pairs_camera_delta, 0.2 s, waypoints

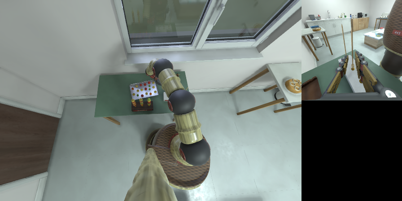R 212 -109 1034, 80 58 16, -52 80 -30, 24. Base. Camera 1083, 0 -36 -93

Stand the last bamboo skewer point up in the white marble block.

position x=-10 y=-18 z=+3 rotation rx=+1.1 ry=-0.5 rz=+4.0
